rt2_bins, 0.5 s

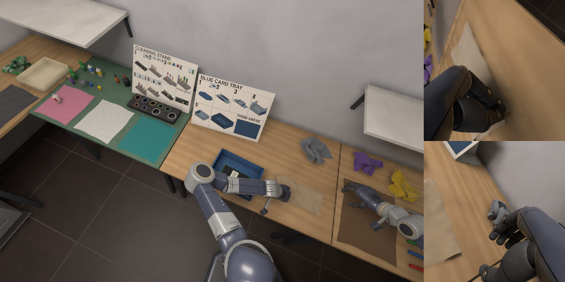R 516 -186 145, 16 13 -98, 76 61 21, 40, tips 15 20 124, 21 74 125, 4 74 125, -12 75 122, -27 76 109. L 457 92 17, 41 16 -90, -4 99 16, 0, tips 14 -42 125, 22 -48 125, 5 -47 125, -13 -47 122, -28 -49 109. Base. Camera 61 334 1004, 48 15 -86, 37 -93 5

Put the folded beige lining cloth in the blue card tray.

0 128 128 128 128 128 128 149 128 128 128 128 128 128 128 128 128 128 128 128 128 128 128 128 129 151 126 136 128 250 127 144 133 129 116 131 128 120 130 128 122 128 128 122 128 128 128 128
